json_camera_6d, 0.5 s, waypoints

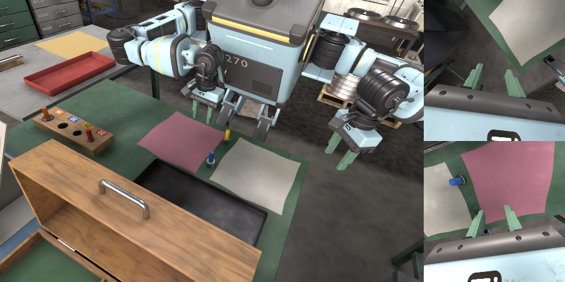R -32 -83 831, -12 72 68, -87 -41 28, 42. L 334 44 650, -12 73 68, -17 -69 71, 50. Base. Camera 634, 11 -73 -68
{"right": {"position": [-0.032, -0.083, 0.831], "rotation": [-0.478, 0.563, -0.674, -0.870, -0.406, 0.279], "gripper": 0.042}, "left": {"position": [0.334, 0.044, 0.650], "rotation": [-0.979, 0.032, -0.204, -0.170, -0.685, 0.708], "gripper": 0.050}, "base": [0.000, 0.000, 0.000]}

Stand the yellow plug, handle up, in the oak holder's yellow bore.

{"right": {"position": [0.064, -0.075, 0.858], "rotation": [-0.478, 0.563, -0.674, -0.870, -0.406, 0.279], "gripper": 0.042}, "left": {"position": [0.334, 0.044, 0.650], "rotation": [-0.978, 0.031, -0.205, -0.170, -0.685, 0.708], "gripper": 0.050}, "base": [0.000, 0.000, 0.000]}
